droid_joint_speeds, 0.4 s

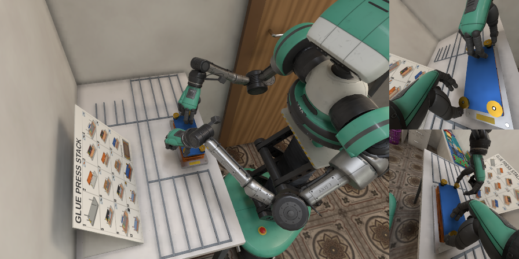R joints 10 23 7 119 54 -96 -39, 423 -226 83, -1 0 -100, 57 82 0, 44, tips 16 14 125, 24 73 125, 6 73 125, -10 40 66, -22 39 60. L joints 61 18 -64 89 54 -64 5, 510 -80 84, 0 0 -100, -56 83 0, 46, tips 13 -12 125, 23 -73 125, 6 -73 125, -10 -40 66, -22 -39 60. Torso joints 265. Base. Camera 654 490 948, -20 -59 -78, -97 25 6

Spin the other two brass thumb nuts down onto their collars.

[0.13, 0.00, -0.07, -0.14, -0.02, 0.03, -0.01, 0.66, -0.001, 0.008, 0.000, 0.000, 0.000, 0.000, 0.000, 0.000, 0.000, 0.000, 0.000, 0.000, 0.000, 0.000, 0.000, 0.02, -0.12, -0.03, -0.07, -0.07, -0.01, 0.06, 0.63, 0.004, -0.016, -0.001, 0.000, 0.000, 0.000, 0.000, 0.000, 0.000, 0.000, 0.000, 0.000, 0.000, 0.000, 0.000, 0.000, 0.000, 0.000, 0.002]
